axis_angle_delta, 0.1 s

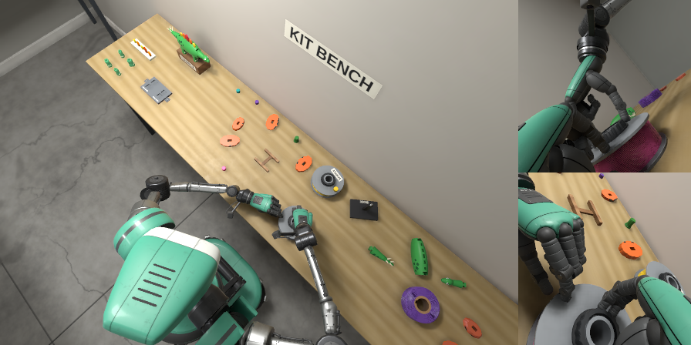R 491 -123 67, -1 0 -100, 77 64 -1, 53, tips 17 14 124, 24 82 125, 6 82 125, -10 43 56, -22 41 51. L 463 -49 41, 27 -71 -65, -23 61 -76, 12, tips 15 -28 124, 15 -66 125, 6 -44 74, -10 -40 66, -22 -39 59. Base. Camera 235 -178 1228, 25 26 -93, 70 -72 -1

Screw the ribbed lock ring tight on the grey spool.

right position: 0.3 -0.1 -0.3; rotation: -0.02 -0.01 -1.00 22.0; gripper: 3.8; thumb: 0.0 3.5 -1.0; index: -0.2 -1.8 -0.3; middle: 0.0 -2.1 -0.6; ring: 0.0 0.0 0.0; little: 0.1 0.0 0.0
left position: 0.1 0.1 -1.4; rotation: 0.82 0.58 -0.03 1.6; gripper: 0.0; thumb: 0.0 0.0 0.0; index: 0.4 2.5 -0.8; middle: 0.0 0.0 0.0; ring: 0.0 0.0 0.0; little: 0.0 0.0 0.0
base: 0.0 0.0 0.0
